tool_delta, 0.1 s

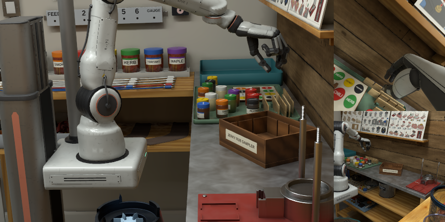R 366 358 1869, 31 95 -3, 95 -31 -3, 17, tips 21 47 177, 33 86 178, 9 86 178, -14 57 94, -30 55 84. Base. Camera 509, -1 26 96, 100 4 0

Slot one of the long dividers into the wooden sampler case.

R495519513495500500499t500500500i500500500r500500500l500500500 B500500500
